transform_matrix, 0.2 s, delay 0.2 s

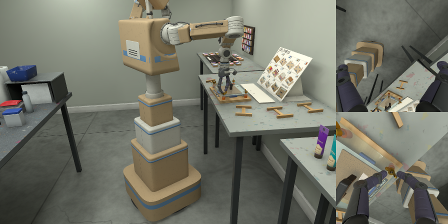R 319 -339 903, 0 0 -100, -99 -14 0, 21, tips 0 -19 146, 0 19 147. L 391 429 1130, 0 0 -100, 98 18 0, 126, tips 0 101 127, 0 -103 129. Base. Camera -727 -1415 1412, 46 79 -40, 85 -53 -6
right matrix: 0.143 -0.990 0.001 0.319 -0.990 -0.143 0.000 -0.339 0.001 -0.001 -1.000 0.903; gripper: 0.021; thumb: 0.000 -0.019 0.146; index: 0.000 0.019 0.147
left matrix: -0.183 0.983 -0.002 0.391 0.983 0.183 -0.001 0.429 0.000 -0.002 -1.000 1.130; gripper: 0.126; thumb: 0.000 0.101 0.127; index: 0.000 -0.103 0.129
base: 0.000 0.000 0.000

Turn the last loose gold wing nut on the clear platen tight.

right matrix: -0.430 -0.903 0.007 0.320 -0.903 0.430 -0.002 -0.339 -0.001 -0.007 -1.000 0.892
left matrix: -0.183 0.983 -0.004 0.391 0.983 0.183 -0.001 0.429 0.000 -0.004 -1.000 1.130; thumb: 0.000 0.102 0.126
